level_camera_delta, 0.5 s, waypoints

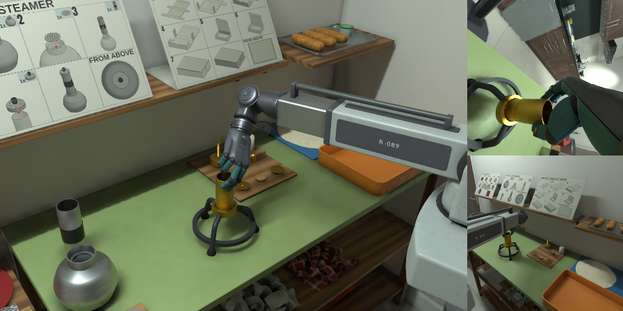R -3 721 1054, -51 86 -9, 20 2 -98, 43, tips 16 17 122, 24 76 123, 7 74 123, -8 28 65, -17 31 56. Base. Camera 1709, 1 52 85, 100 -3 0

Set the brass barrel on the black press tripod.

R499500500501587501485t502530491i498484498m499484495r500500498l500500501 B500500500
